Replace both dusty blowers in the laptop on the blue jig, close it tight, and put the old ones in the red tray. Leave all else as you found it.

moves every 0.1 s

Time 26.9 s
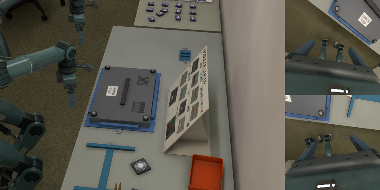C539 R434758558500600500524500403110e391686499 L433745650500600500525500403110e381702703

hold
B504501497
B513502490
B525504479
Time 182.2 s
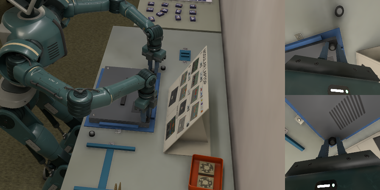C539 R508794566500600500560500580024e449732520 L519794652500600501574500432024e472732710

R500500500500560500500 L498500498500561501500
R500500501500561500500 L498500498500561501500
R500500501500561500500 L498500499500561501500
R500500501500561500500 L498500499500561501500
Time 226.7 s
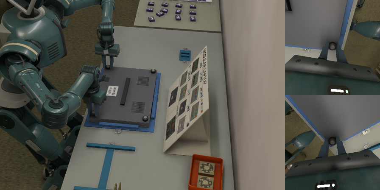C539 R452793573500600500587500451025e431729502 L463794658500600500403500525024e456734733

R500500500500548500500 L501500500500547500500
R500500500500558499500e500501500 L501500500500558500500e501494500
R500500500500560499500 L501500500500561500500
R500500500500561500500 L501500500500562500500
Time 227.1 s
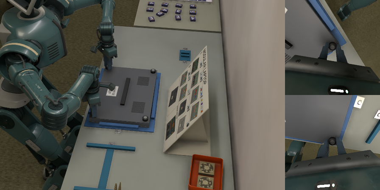C539 R452793573500600500520500402024e430730502 L463794658500600500454500589024e456733733

R500500500500561500500 L501500500500562500500
R500500500500561500500 L501500500500562499500e501494499
R500500500500561500500 L501500500500562499500
R500500500500561500500e500501500 L501500500500562500500
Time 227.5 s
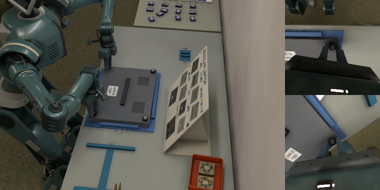C539 R452794573500600500436500423024e430732502 L463794658500600500542500591024e456731733

R500500500500561500500 L501500500500561500500
R500500500500560500500 L501500500500561500500e501495499
R500500501500560500500 L501500500500561500500
R500500501500561499500 L501500500500561500500
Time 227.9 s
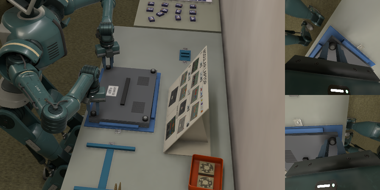C539 R452794573500600500400500502024e430733502 L463794658500600500597500523024e457729732

R500500501500560499500 L501500500500560500500e501494500
R500500500500561499500 L501500500500560500500
R500500500500560499500e499503500 L501500500500560500500
R500500500500561499500 L501500500500561500500
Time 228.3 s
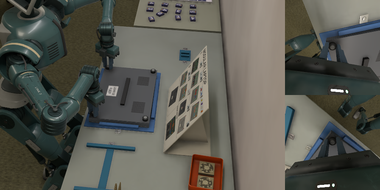C539 R452794573500600500439500580024e429736501 L463794658500600500579500439024e457728732

R501500500500561499500 L501500500500561500500
R501500500500561500500 L501500500500561500500
R501500500500561500500e501502502 L501500500500561500500e501495499
R501500500500560500500 L501500500500560500500
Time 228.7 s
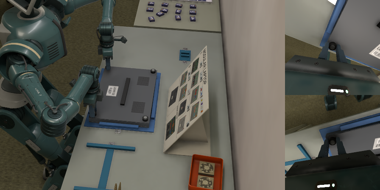C539 R452794573500600500525500597024e429737502 L463794658500600500500500400024e457727732

R501500500500561500500 L501500500500561500500
R500500500500561500500 L501500500500560500500e501496500
R500500500500561500500 L501500500500561500500
R500500500500560500500 L501500500500561500500
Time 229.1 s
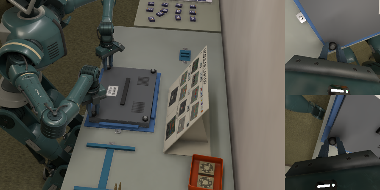C539 R452794573500600500591500541025e428740502 L463794658500600500422500438024e457725732

R500500500500556500500e499504499 L501500500500556500500e501495499
R500500500500536500500 L501500500500535499500
R500500500500515500500 L500500500500514499500
hold
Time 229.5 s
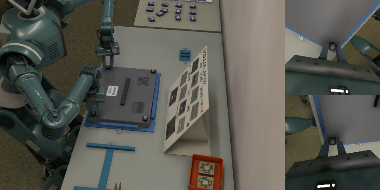C539 R452794573500600500600500499025e428741502 L463794658500600500403500475024e458724732

hold
R500500500500502500513 L500500501501502500513
R500500500500499500500 L500500501500499500500
R500500500500477500500 L500500500500477500500
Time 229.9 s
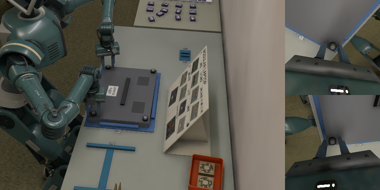C539 R452794573500600500600500503037e428741502 L463794658500600500404500471037e458724732

R500500500500453500500 L500500500500454500500
R500500500500442500500e501493499 L500500500500442500500
R500500500499441500500 L500500500500440500500
R500500500499440500500 L500501500500439500500e500501500
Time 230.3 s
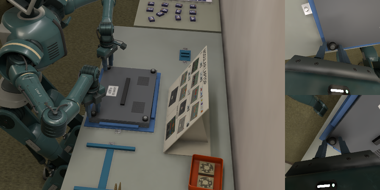C539 R452794573500600499564500577037e429739502 L463794658500600500459500409037e457726732

R500500500500439500500 L500500500500440500500
R500500500500439500500 L500500500500439500500
R500500500500440500500 L500500500499440500500
R500500500500439501500e502493500 L500500500499439500500e498502500
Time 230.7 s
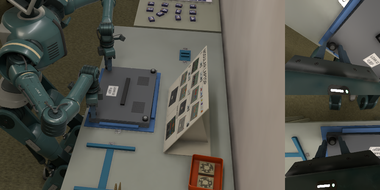C539 R452794573500600500479500598037e429737502 L463794658500600500546500411037e457727732

R500500500500439501500 L500500500500440500500
R500500500500440500500 L500500499500440500500
R500500500500440500500 L500500499500439500500
R500500500500439500500 L500500500500439500500e500502500
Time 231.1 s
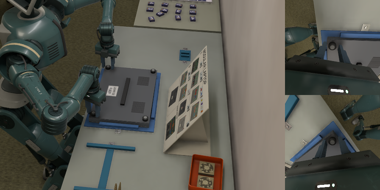C539 R452794573500600500410500544037e430735502 L463794658500600500598500481037e457729732

R500500500500440500500 L500500500500440500500
R500500500500440500500e501493500 L500500500500440500500
R500500500500439500500 L500500500500439500500
R500500500500439500500 L500500500500439499500
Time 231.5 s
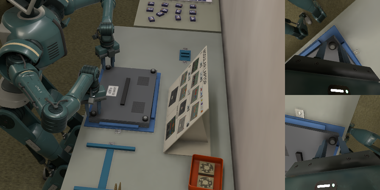C539 R452794573500600500410500457037e430733502 L463794658500600500576500565037e457730732

R500500500500439501500 L500500500500439500500e499503502
R500499500499440501500 L500500500500440500500
R500500500500443500482 L500500500500444500482
R500500500500463500500e500496499 L500500500500463500500
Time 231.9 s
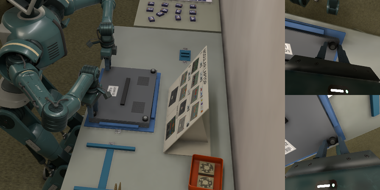C539 R452794573500600500471500404030e430732502 L463794658500600500504500600028e457732732

R500500499500489500500 L500500500500489500500
R501500500500521500500 L500500500500521500500
R501500500500547500500 L500500500500547500500e501495499
R501500500500560500500 L500500500500560500500
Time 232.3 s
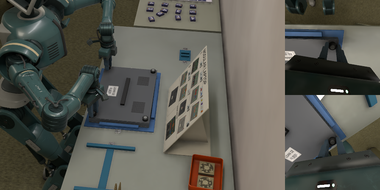C539 R452794573500600500437499422025e430732502 L463794658500600500541500591024e457731732

R500500500500562499500e500502501 L500500500500562500500
R500500500500563499500 L500500500500563500500
R500500500500564500500 L499500501500563500500e500495500
R500500500500563500500 L500500501500564500500
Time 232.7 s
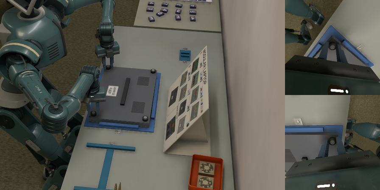C539 R452794573499600499400499500025e430733502 L463794658500600500597500526025e457730732

R500500500500564499500 L500500500500564500500
R500500500500564499500 L501500500501563500500e502495500
R500500501501564500500 L501500501501564500500
R500500500501563500500e499503501 L501500501500564499500
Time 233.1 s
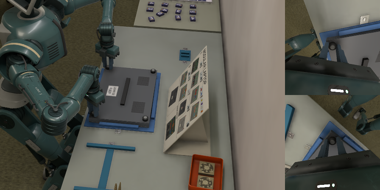C539 R452794573500600500438500578025e429736502 L463794658500600500580500441025e457728732

R500500500500564500500 L501500500500564500500
R500500500500564500500 L501500500500564500500e501494500
R499501500500564500500 L500500499500564500500
R499501500500563500500 L500500499500563500500
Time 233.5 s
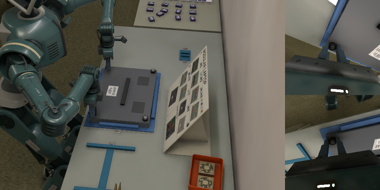C539 R452794573500600500523500597025e429737502 L463794658500600500503500400025e457726732

R500501500500563500500e499505500 L500500500500563500500
R500501500500564500500 L500500500500564499500e501495500
R500501500500564500500 L500500500500564500500
R500501500500563500500 L500500500501563500500
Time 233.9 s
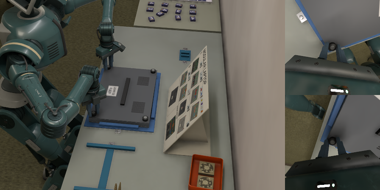C539 R452794573500600500590500543025e428739502 L463794658500600500424500435025e458725732

R500501500500559500500 L500500500500559500500
R500500500500539500500 L500500501500539500500e500495499
hold
R500500500500505500500
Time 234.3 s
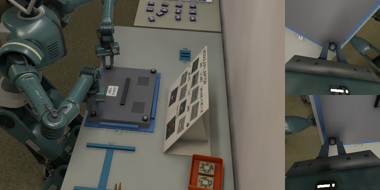C539 R452794573500600500600500501024e428741502 L463794658500600500404499473024e458724732

hold
hold
R500500500500501500518 L500500500500501500518
R500499500500500500500 L501500500500500500500
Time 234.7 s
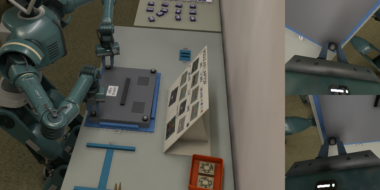C539 R452794573500600500600500500030e428741502 L463794658499600499404499474031e458724732

hold
R500498500 L500498500
R500492500 L499491500
R500483500500499500528 L500482500500498500528
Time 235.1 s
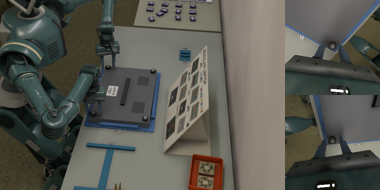C539 R452791573500600500600500500046e428741502 L463791658500600500404499473047e458723732

R500470500500494500500e505483499 L500471500500490500500
R499461498500488500500 L500462502500482500500
R497462489500485500500 L499462512500478500500
R495468481500484500500 L499468521500476500500
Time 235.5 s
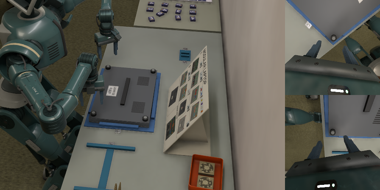C539 R452776570500600500598500518070e428733500 L463776661500600499414500449070e454718735

R494481478500484500500 L499481524501476500500e477493520
R495493480499485501500 L500493521501479500500e481498515
R497499488500491501500 L501499512500487500500e488500509
R500500496500497500500 L501500504500495500500
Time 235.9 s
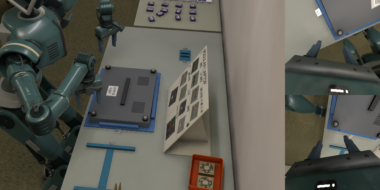C539 R450772563500600500594500534070e420730496 L463773668500600499430500429070e446716742

hold
hold
hold
hold
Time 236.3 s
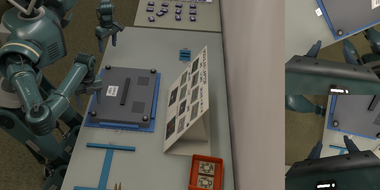C539 R450773563500600500594500535070e420730496 L463773668500600500430500429070e446716741

hold
hold
hold
hold
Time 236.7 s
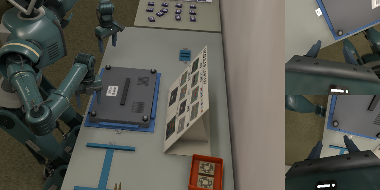C539 R450773563500600500594500534070e420730496 L463773668500600500430500429070e446716741

done
